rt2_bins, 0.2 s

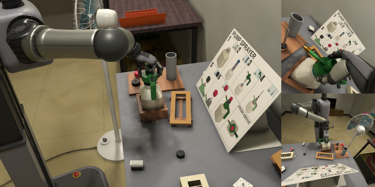R 462 -110 181, 0 2 -100, 93 -37 0, 55, tips 13 6 104, 20 73 105, 5 74 105, -8 37 47. Base. Camera 131 -1023 796, 24 77 -59, 93 -35 -8

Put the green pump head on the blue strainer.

0 128 128 118 128 128 128 128 128 128 128 128 128 128 128 128 128 128 128 128 128 128 128
